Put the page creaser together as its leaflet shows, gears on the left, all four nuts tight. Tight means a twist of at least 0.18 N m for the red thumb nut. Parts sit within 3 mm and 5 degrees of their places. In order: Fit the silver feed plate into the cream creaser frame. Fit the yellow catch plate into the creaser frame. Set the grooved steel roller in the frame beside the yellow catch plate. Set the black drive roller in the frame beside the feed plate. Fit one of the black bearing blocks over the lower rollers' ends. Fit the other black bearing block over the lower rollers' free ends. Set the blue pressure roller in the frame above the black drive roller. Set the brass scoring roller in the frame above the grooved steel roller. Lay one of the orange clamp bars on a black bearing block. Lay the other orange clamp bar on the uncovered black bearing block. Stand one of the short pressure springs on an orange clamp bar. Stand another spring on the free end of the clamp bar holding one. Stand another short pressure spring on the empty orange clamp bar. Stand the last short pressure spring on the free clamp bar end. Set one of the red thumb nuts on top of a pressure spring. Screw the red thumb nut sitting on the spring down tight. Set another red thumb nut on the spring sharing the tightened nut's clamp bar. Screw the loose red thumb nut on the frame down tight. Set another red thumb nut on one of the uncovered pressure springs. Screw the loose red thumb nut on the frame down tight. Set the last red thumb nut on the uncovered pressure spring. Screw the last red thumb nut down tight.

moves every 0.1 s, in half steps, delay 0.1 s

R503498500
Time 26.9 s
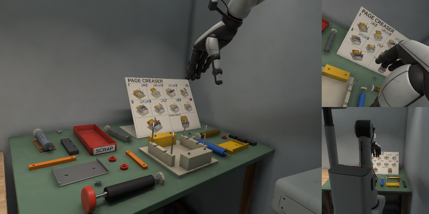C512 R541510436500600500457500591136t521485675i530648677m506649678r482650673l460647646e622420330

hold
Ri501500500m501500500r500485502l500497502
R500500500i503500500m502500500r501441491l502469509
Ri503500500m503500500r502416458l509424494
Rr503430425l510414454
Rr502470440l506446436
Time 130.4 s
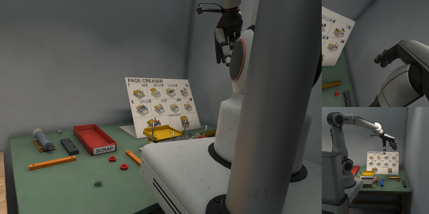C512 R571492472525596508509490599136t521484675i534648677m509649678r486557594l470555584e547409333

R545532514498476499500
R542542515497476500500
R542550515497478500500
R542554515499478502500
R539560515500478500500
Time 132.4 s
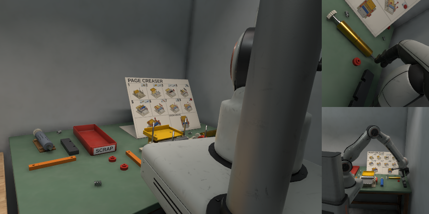C512 R609572486520597515439500579136t521484675i534648677m509649678r486557594l470555584e581433393

hold
hold
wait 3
R497498498
hold
hold
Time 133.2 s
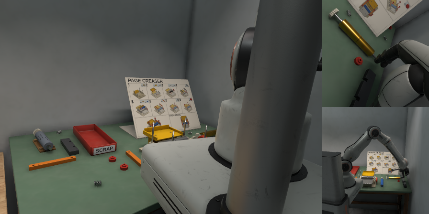C512 R609573486520597516439500579136t521484675i534648677m509649678r486557594l470555584e581434394

hold
R500500497
R501504498
R502508497
R504508498
R504508498
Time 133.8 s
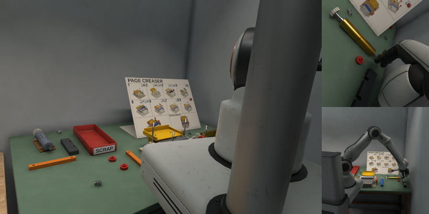C512 R609575486520597516439500579136t521484675i534648677m509649678r486557594l470555584e582435394

R504508498
R502508497
R502508497501500498500
R502508497
R504508498
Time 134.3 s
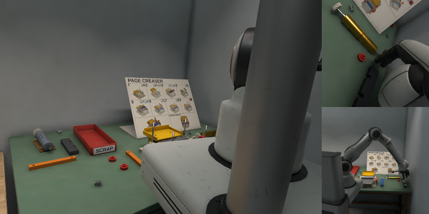C512 R610577486520597516439500579136t521484675i534648677m509649678r486557594l470555584e583437395

R503508500
R501508498
R501506498
hold
hold
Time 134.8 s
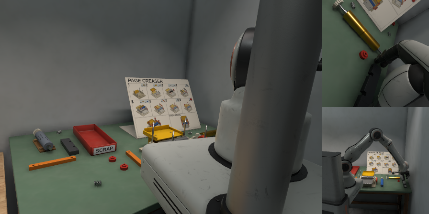C512 R611580486521597516439500579136t521484675i534648677m509649678r486557594l470555584e584438396

hold
R498500499
hold
R498502499
hold
R500502497
R500502497
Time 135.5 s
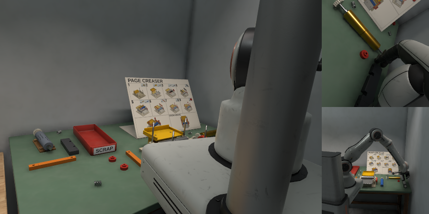C512 R611581486521597516439500579136t521484675i534648677m509649678r486557594l470555584e585439397

Rt500507502i500495501m500494500
R498498499t500513502i500489501m500489500
Rt500514501m500489500
Rt501500500i500504499m500489500
Rt501513505i500499502m500495501r500500498l500500499
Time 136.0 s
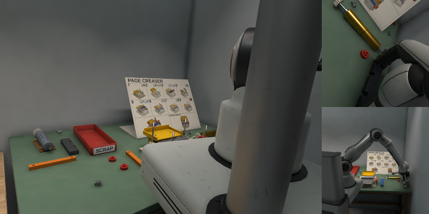C512 R611581486521597516439500579130t521489675i534641678m509641678r486557594l470555584e585439397

R498502499t501529507i499488504m500488501r500500496l500500496
Rt501545505i499479504m500482500r500500496l501501496
Rt501542504m499480499r500500496l501501496
Ri499482503r500500496l501501496
Rr500501496
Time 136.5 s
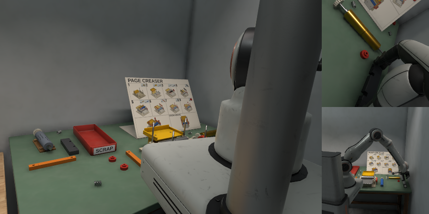C512 R611581486521597516439500579128t521491677i533642679m509639678r486557589l470556580e585439397

Rt502543504r500501496l500501497
Rr500501496l500501497
hold
R500494497r499501496l500501497
R500488497
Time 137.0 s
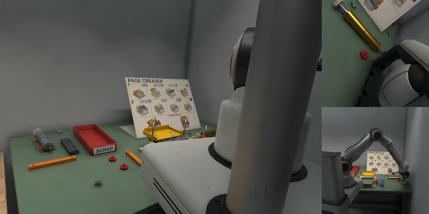C512 R611581486520597516439500579128t521491677i533641679m509639678r486558583l470558575e585439397

R498476496
R493460492t501543504m500483500r500502499l500501499
R482450474495500506500
R468450447486500515500
R460456428480500522500
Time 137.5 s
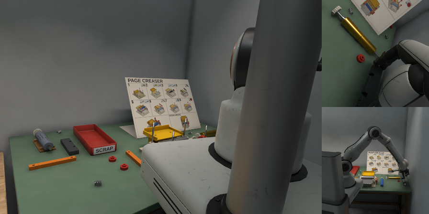C512 R609574484519597515438500579128t520491677i533641679m509639678r486560580l469559572e582434393

R453462423478500528500
R452466422477500530500
R451468426474500530500
R450468431473498532500
R450470438473498532500
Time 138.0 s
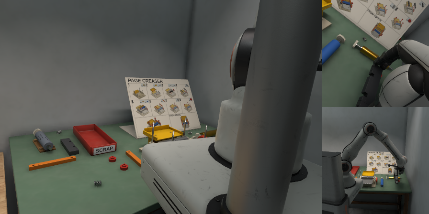C512 R595563463495600497439499579127t520491677i533641679m509639678r486560580l469560572e579426384

R452470445474500530500
R452470450474500530500
R453472456474500530500
R454474464474500530500
R454474472473500532500
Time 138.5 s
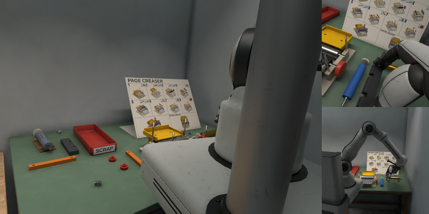C512 R581555448469592476439500579127t520491677i533641679m509639678r486560580l469560572e580425382

R454474477474500530500
R455474483475500532500
R456474488475500532500t503543504i499485503m500482500r500501499
R458476495475498532500
R460476502475500532500
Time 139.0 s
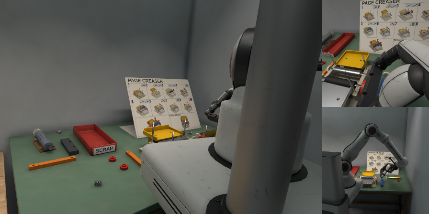C512 R567547441446572458439500579127t520491677i533641679m509639678r486561580l469560572e582430387

R461478511474500530500
R462478516475500529500
R466480521477500530500
R468480525478500528500
R473484525482502524500
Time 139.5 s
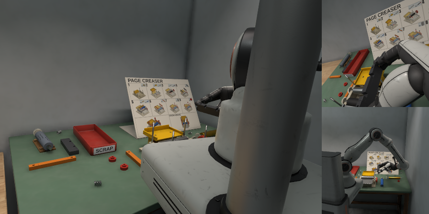C512 R557540443431547445438501578127t520491677i533641679m509639678r486561579l469560572e585439397

R480488520486502517500
R487492510491502511500
R495496504
hold
hold
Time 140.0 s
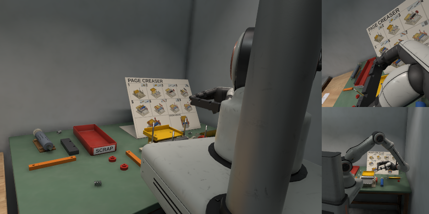C512 R551536449424527440438501579127t520491677i533641679m509639678r486561579l469560572e585446403

hold
R487502490499500502500
R474506482
R462512473
R461516472500502500500t504543504
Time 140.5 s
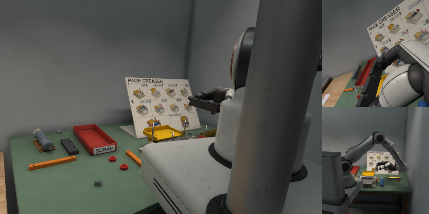C512 R549537447424526440438501579127t520491677i533641679m509639678r486561579l469560572e585445403

R475520480
R491522493
R500514497
hold
R500498497
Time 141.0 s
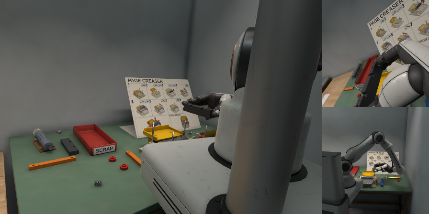C512 R543542443423525441439501579127t521491677i533641679m509639678r486561579l469560572e584446404

hold
Rt501543504i499483503
R498502499499500502500
R498504499498500503500
R498506499
R498506499500500503500
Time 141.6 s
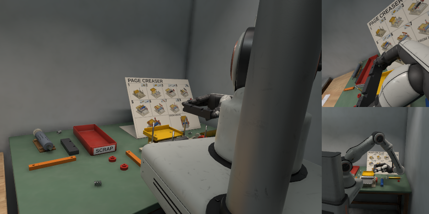C512 R543542443423524441439501579127t520491677i533640679m509638678r486561579l469560572e584447404

R500506497498500503500
R500508497498500503500
R498506499498500503500
R498506499
R498506499499502502500
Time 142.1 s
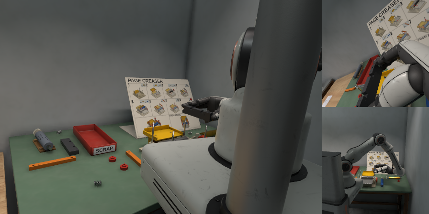C512 R543544443423521440439500579127t520491677i533640679m509638678r486561579l469560572e585450406

R500506500498502503500
R498506499498500503500
R498506499498500503500
R500506497
R500506497499500502500
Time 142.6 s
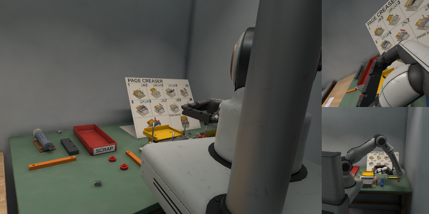C512 R543546444422518440439500580127t520491677i533640679m509638678r486561579l469560572e586453408

R498506499498500503500
R498506499
R498506499499502502500
R498506499498502503500
R500504497
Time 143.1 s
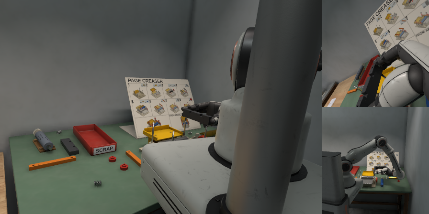C512 R543548444421515440440500580127t520491677i533640679m509638678r486561579l469560572e587456409

R500504497
hold
R498502499
R498502499
R500504497
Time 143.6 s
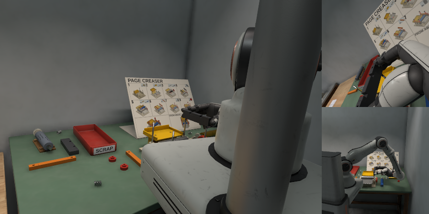C512 R543550444421513441440501580127t520491677i533640679m509638678r486561579l469560572e587457410

R500502497
R498502499
R498504499
R500508497
R500510497
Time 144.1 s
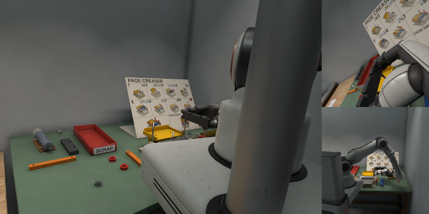C512 R543551444421513441440501580127t520490677i533640679m509638678r486561579l469560572e587458410

R498510499
R498508499
R500506497
R500504497
R500504497
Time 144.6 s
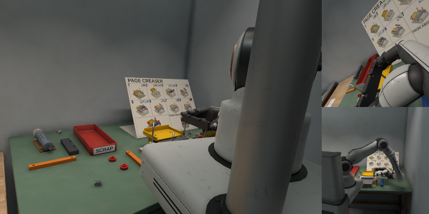C512 R543554444421513440440501580127t520490677i533640680m509638678r486561579l469560572e588461411

hold
R498502499
R498502499
R500502497
R500506497
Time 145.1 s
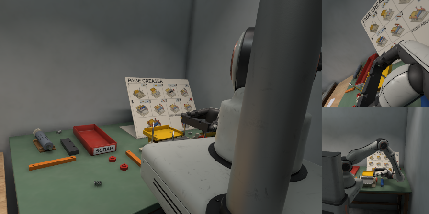C512 R543555444421513441440501580127t520490677i533640680m509638678r486561579l469560572e588462412

R498508499
R498510499
R500510497
R500510497
R498508499
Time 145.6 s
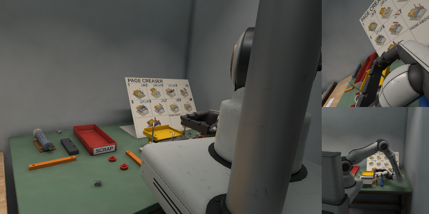C512 R543558444421513440440501580127t520490677i533640680m509638678r486561579l469560572e589464412

R498510499
R500510497
R500510497
R498510499
R498510499
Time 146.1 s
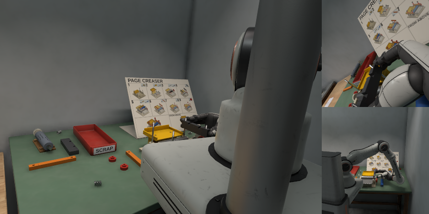C512 R543561444421513440440501580127t520490677i533640680m509638678r486561579l469560572e589466413

R500510497
R500508497
R500508497
R500498497
hold
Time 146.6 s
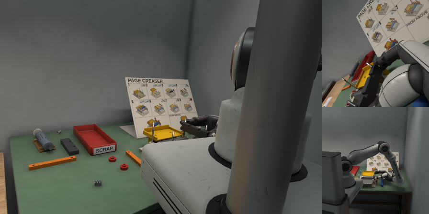C512 R543563444421514441440500580127t520490677i533640680m509638678r486561579l469559572e589468414

R498496499
hold
hold
Rt501526504i500491502m500490500
Rt500504501i500499500m500498500
Rt500499500i500501500m500501500
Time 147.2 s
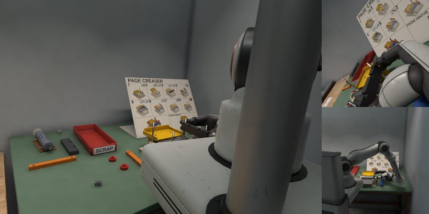C512 R543563444421514441440500580128t520490677i533640680m509638678r486561579l469560572e589468414

Rt500499500i500502500m500502500
Rm500502500
Rt501499500m500503500
Rt501499500m500503500
hold
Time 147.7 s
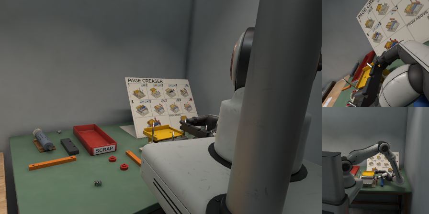C512 R543563444421514441440501580133t520487676i533641679m509641678r486561579l469560572e589468414

Ri500502499
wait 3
Ri500503499
Ri500504499
hold
Rr501500500l499500500
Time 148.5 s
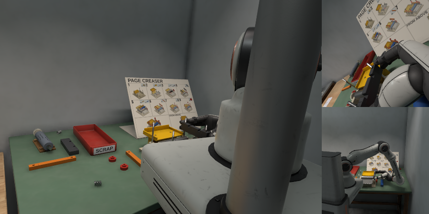C512 R543563444421514441440501580135t520486676i533642679m509643678r486561579l469560572e589468414

Ri501500500
Ri500499500
Rr499500500l501500500
Ri500499500
hold
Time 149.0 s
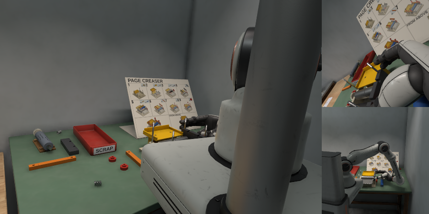C512 R543563444421513441440501580135t520486676i533642679m509643678r487561579l468560572e589468414

hold
hold
hold
hold
Rl501500500
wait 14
Rr501500500
hold
hold
hold
Rr499500500
hold
hold
hold
hold
hold
hold
Rl500500501
hold
hold
hold
hold
Rl501500500
hold
hold
hold
hold
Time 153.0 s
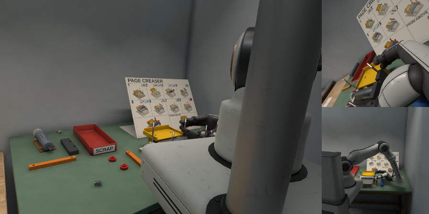C512 R543563444421514441440500580135t520486676i533642679m509643678r486561580l469560572e589468414

hold
Rl499500500
hold
hold
Rl501500500
hold
hold
Rl501500499
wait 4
Rl501500500
Rl500500501
hold
hold
Rr501500500
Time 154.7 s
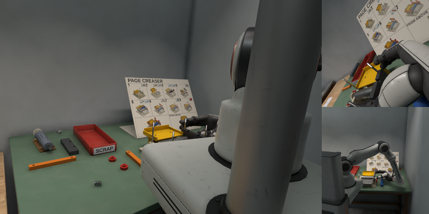C512 R543563444421514441440501580135t520486676i533642679m509643678r486561580l469559572e589468414

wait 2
Rr500500499
Rr499500499l501500500
R503494502
R509488505r499500500
R512480507i500502500m500504500r499499502l500499502
R514474511t501499500i500504499m500505500r499498505l500499505
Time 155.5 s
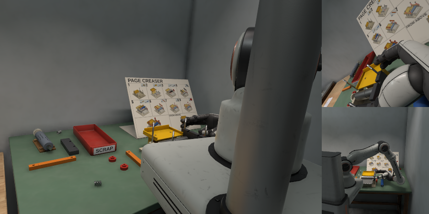C512 R544561445421513441440501580135t520486676i533642679m509643678r486561579l469559572e590467413

R520460520498498499500t501498500i500505499m500505500r500495507l501497508
R525444530494496498500i500504499r500498509l500499506
R507442531482492494500r500500506l500500504
R479454527473488489500r500501505l500500502
R462464523469486488500i500501500r500500503l501500502
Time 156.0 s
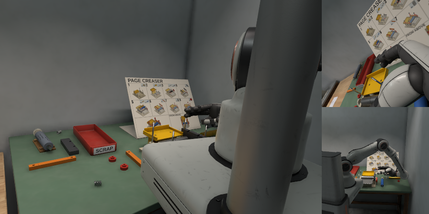C512 R548549452424511436437510577136t521485675i534648677m509649678r486558590l469557581e588462412

R458466521467488487500r500500503l501500502
R456470517468490485500m500500499r500500502l501500502
R455470516468490485500l500499501
R453472514468492485500l500499501
R455474513469492484500
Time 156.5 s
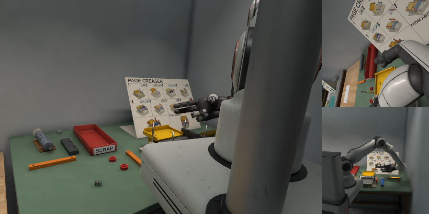C512 R537540457432498427433542561136t521484675i533646678m509649678r486557594l469557583e578458415

R453476509471494482500l501499501
R451476508472494481500
R451478508472494481500
R448478508470496479500
R448480505472496478500
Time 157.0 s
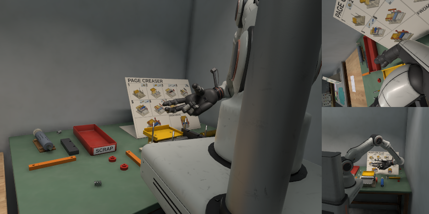C512 R524533460435488425439568541136t521484675i533646678m509649678r486557594l470555584e568455416

R448482502474496478500
R446484501474496478500
R446484501474498475500
R444486500475498473500
R443486499475498473500
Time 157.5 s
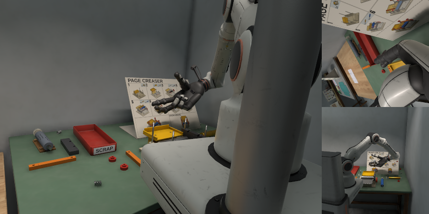C512 R509529462434483427457588518136t521484675i533646678m509649678r486557594l470555584e558452416

R441488497475498473500
R442490496478500473500
R442490496479500471500
R442492496481502470500
R441494492481502470500
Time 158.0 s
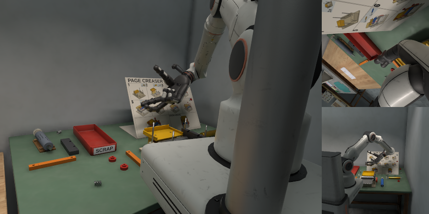C512 R493526462430485431483598496136t521484675i533646678m509649678r486557594l470555584e548450416

R442496490482502471500
R442496490483504469500
R442498490485504468500
R443498489487504467500
R441500487487504467500
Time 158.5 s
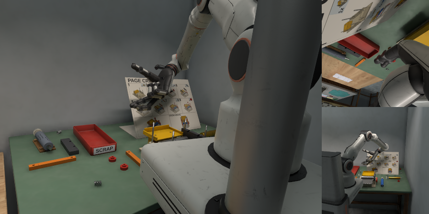C512 R476527461424496435512597479136t521484675i533646678m509649678r486557594l470555584e538448414

R443504486487506467500
R443506486487508467500
R445506485490508467500
R444508484491508465500
R446510481491510465500
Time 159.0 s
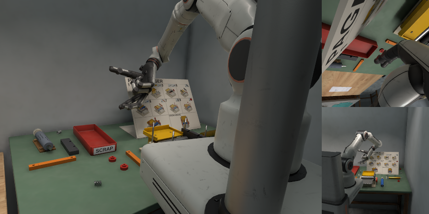C512 R460529458421514440541585467136t521484675i533646678m509649678r486557594l470555584e527448412

R446512481493510467500
R450514479495510468500
R450516479496512466500
R453518479496512466500
R454520477497512468500
